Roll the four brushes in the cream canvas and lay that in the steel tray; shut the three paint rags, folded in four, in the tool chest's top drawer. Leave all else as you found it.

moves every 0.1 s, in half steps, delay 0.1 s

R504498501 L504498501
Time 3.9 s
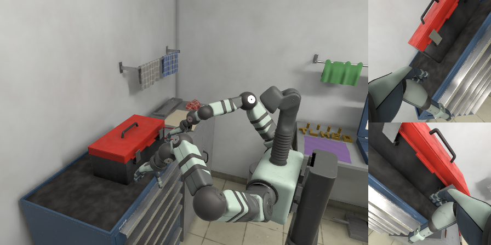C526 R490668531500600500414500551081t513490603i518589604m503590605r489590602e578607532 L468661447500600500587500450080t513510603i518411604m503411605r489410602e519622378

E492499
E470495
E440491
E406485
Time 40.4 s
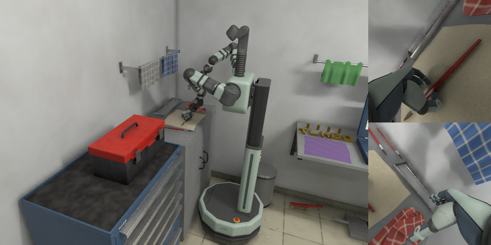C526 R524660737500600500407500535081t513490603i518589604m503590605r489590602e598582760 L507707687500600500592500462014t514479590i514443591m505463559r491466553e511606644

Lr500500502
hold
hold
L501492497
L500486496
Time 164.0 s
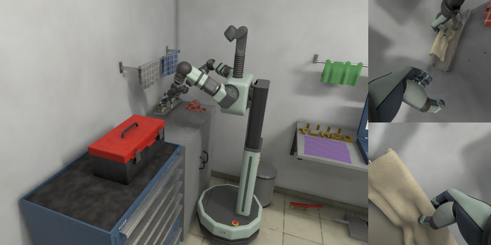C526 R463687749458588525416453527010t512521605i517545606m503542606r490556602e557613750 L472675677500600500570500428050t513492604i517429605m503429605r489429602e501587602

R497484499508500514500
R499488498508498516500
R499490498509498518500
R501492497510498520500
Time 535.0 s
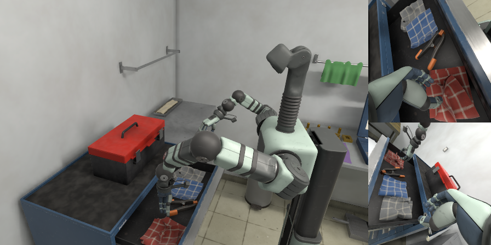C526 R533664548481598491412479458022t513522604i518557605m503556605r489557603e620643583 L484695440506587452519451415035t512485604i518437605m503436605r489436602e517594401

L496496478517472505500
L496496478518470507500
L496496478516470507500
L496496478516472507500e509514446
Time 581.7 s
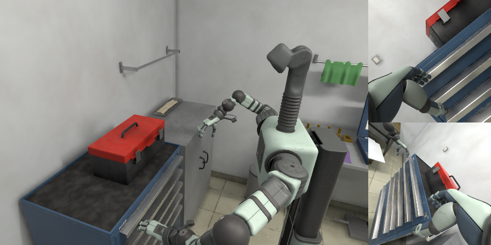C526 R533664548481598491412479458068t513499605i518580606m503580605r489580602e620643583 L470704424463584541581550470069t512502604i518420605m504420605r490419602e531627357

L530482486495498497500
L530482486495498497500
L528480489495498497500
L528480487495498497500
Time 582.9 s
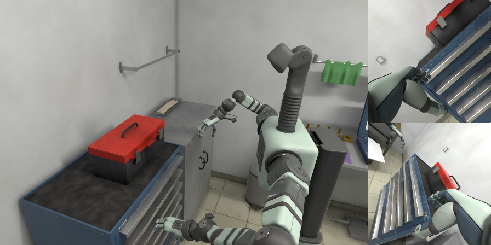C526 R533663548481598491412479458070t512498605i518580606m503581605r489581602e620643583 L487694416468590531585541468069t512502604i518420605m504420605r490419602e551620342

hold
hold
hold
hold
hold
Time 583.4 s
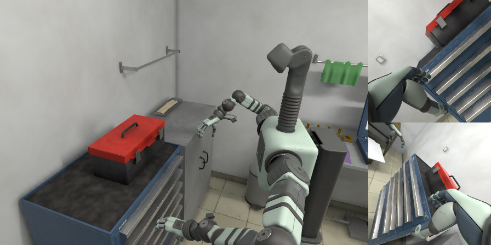C526 R533664548481598491412479458070t512498605i518580606m503581605r489581602e620643583 L488694416469590531585541468069t512502604i518420605m504420605r490419602e552621342

hold
R502500502
hold
hold
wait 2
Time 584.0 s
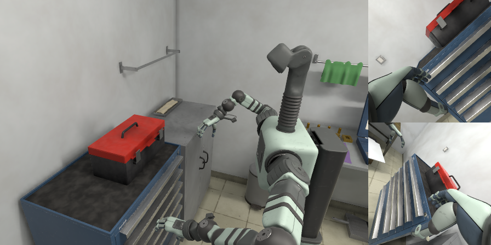C526 R533664549481598491412479458070t512498605i518580606m503581605r489581602e620643583 L488694416469590531585541468069t512502604i518420605m504420605r490419602e552621342

hold
hold
hold
hold
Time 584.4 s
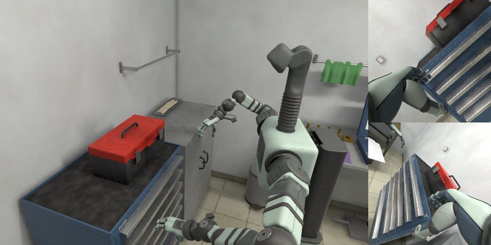C526 R533664549481598491412479458070t512498605i518580606m503581605r489581602e620643583 L488694416469590531585541468069t512502604i518420605m504420605r490419602e552621342

hold
hold
hold
hold
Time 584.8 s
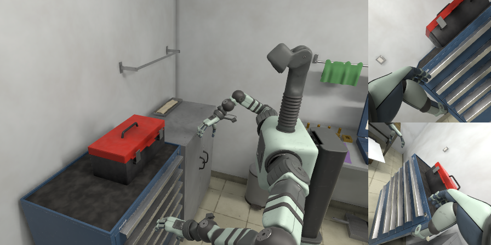C526 R533664549481598491412479458070t512498605i518580606m503581605r489581602e620643583 L488694416469590531585541468069t512502604i518420605m504420605r490419602e552621342

done
